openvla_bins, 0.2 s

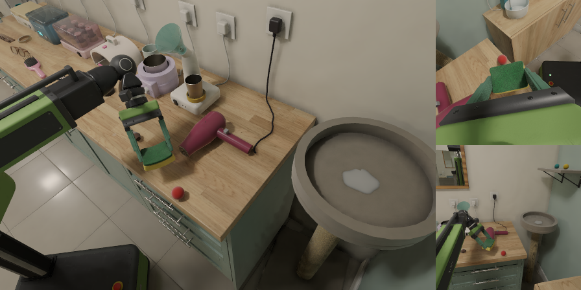R -184 22 784, 32 94 14, -92 35 -20, 79. Camera 1538, -8 -64 -76

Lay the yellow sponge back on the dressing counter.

127 118 116 128 128 128 181
